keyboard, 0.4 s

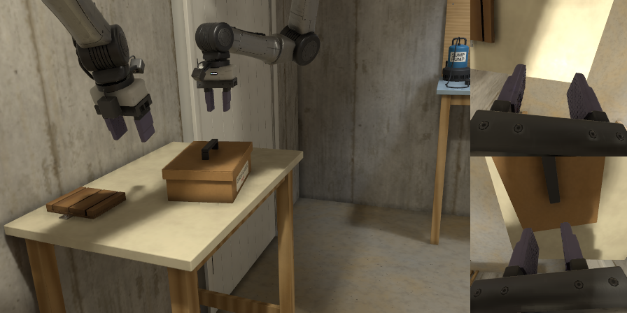R -55 229 1203, 0 100 -1, -98 0 22, 32. L -212 212 895, 13 95 28, 91 0 -41, 55. Base. Camera 426, -2 29 96, 100 5 0

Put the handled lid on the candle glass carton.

R> d2 r4 w5
